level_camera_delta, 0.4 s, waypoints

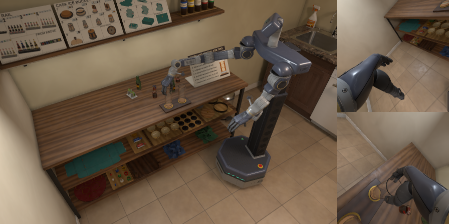R -38 1160 1536, 0 100 0, -71 0 -70, 52, tips 15 11 125, 24 78 126, 6 78 126, -11 43 56, -22 42 51. L 426 1135 1101, -1 100 4, 98 1 21, 96, tips 15 12 123, 21 -106 124, 4 -106 125, -13 -107 122, -28 -104 102. Base. Camera 1328, -2 67 74, 100 3 0

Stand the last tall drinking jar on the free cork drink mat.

R500508500500500500487t500499500i500501500m500501500r500500500l501499500 L500500500 B500500500
